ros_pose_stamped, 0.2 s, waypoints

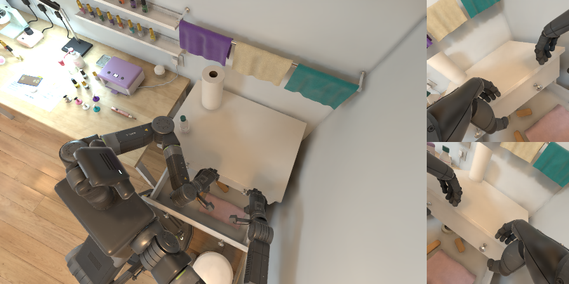R 409 -333 382, 6 20 -98, 88 45 15, 49, tips 15 15 124, 21 79 125, 4 79 125, -12 80 122, -28 82 109. L 355 -165 381, 17 -12 -98, -97 -17 -15, 49, tips 15 -15 124, 21 -78 125, 4 -79 125, -13 -79 122, -28 -81 110. Base. Camera 148 -302 1397, 33 25 -91, 69 -73 5
right_pose: {position: {x: 0.4088, y: -0.3334, z: 0.3819}, orientation: {x: -0.517, y: -0.850, z: -0.102, w: 0.025}}
right_gripper: {position: 0.0489}
right_thumb: {thumb_x: 0.0152, thumb_y: 0.0149, thumb_z: 0.1242}
right_index: {index_x: 0.0212, index_y: 0.0786, index_z: 0.1254}
right_middle: {middle_x: 0.0040, middle_y: 0.0791, middle_z: 0.1254}
right_ring: {ring_x: -0.0123, ring_y: 0.0797, ring_z: 0.1219}
right_little: {little_x: -0.0280, little_y: 0.0815, little_z: 0.1087}
left_pose: {position: {x: 0.3552, y: -0.1647, z: 0.3809}, orientation: {x: -0.758, y: 0.644, z: -0.106, w: 0.008}}
left_gripper: {position: 0.0486}
left_thumb: {thumb_x: 0.0148, thumb_y: -0.0152, thumb_z: 0.1243}
left_index: {index_x: 0.0209, index_y: -0.0784, index_z: 0.1253}
left_middle: {middle_x: 0.0036, middle_y: -0.0791, middle_z: 0.1253}
left_ring: {ring_x: -0.0125, ring_y: -0.0791, ring_z: 0.1217}
left_little: {little_x: -0.0278, little_y: -0.0812, little_z: 0.1095}
base: {forward: 0.0000, left: 0.0000, turn_left: 0.000}

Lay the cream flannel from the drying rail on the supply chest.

right_pose: {position: {x: 0.4304, y: -0.3154, z: 0.4282}, orientation: {x: -0.518, y: -0.842, z: -0.149, w: 0.002}}
right_gripper: {position: 0.0492}
right_thumb: {thumb_x: 0.0152, thumb_y: 0.0145, thumb_z: 0.1242}
right_index: {index_x: 0.0212, index_y: 0.0782, index_z: 0.1255}
right_middle: {middle_x: 0.0040, middle_y: 0.0794, middle_z: 0.1254}
right_ring: {ring_x: -0.0123, ring_y: 0.0803, ring_z: 0.1219}
right_little: {little_x: -0.0280, little_y: 0.0819, little_z: 0.1087}
left_pose: {position: {x: 0.3770, y: -0.1470, z: 0.4283}, orientation: {x: -0.755, y: 0.640, z: -0.139, w: 0.045}}
left_gripper: {position: 0.0496}
left_thumb: {thumb_x: 0.0148, thumb_y: -0.0145, thumb_z: 0.1243}
left_index: {index_x: 0.0209, index_y: -0.0790, index_z: 0.1253}
left_middle: {middle_x: 0.0036, middle_y: -0.0794, middle_z: 0.1252}
left_ring: {ring_x: -0.0125, ring_y: -0.0797, ring_z: 0.1217}
left_little: {little_x: -0.0276, little_y: -0.0807, little_z: 0.1095}
base: {forward: 0.0001, left: 0.0000, turn_left: 0.000}
